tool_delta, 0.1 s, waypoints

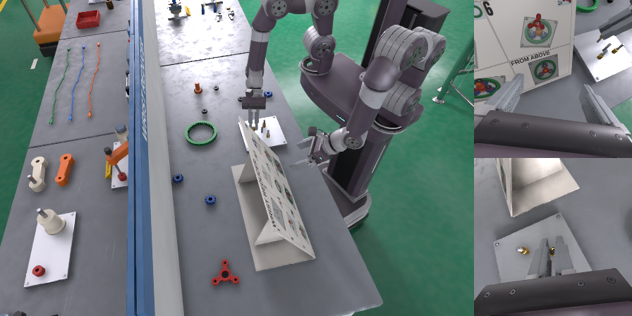R 28 913 903, -4 72 -69, -100 0 6, 13. L 178 862 704, -66 71 25, 35 -1 94, 94. Base. Camera 974, -3 77 63, 100 4 0

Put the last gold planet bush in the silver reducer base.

R497501500500501500487 L500499500500500501500 B500500500
